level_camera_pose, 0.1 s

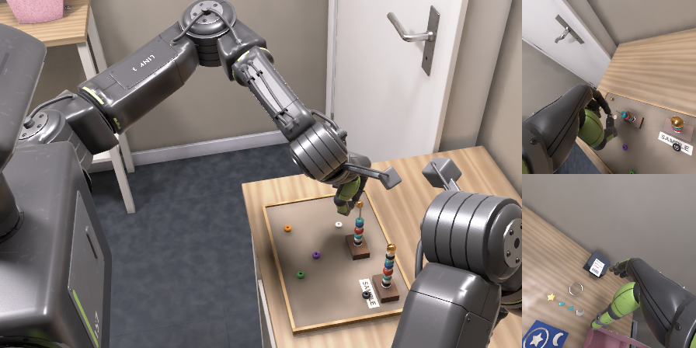R 250 548 337, 0 100 0, 99 0 17, 96, tips 15 -12 123, 21 106 124, 4 106 125, -13 107 122, -28 104 102. L 117 724 704, 0 100 0, -49 0 -87, 1, tips 18 -34 106, 19 -56 108, 7 -44 64, -10 -42 58, -22 -41 52. Base. Camera 853, -4 67 74, 100 5 0
R562637334500600500599500517096t500500500i500500500m500500500r500500500l500500500 L529681426500600500451500413001t500500500i500500500m500500500r500500500l500500500 B500500500

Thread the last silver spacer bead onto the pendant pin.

L532679426500600500449500414000t500497499i501504498r500500501l501501501
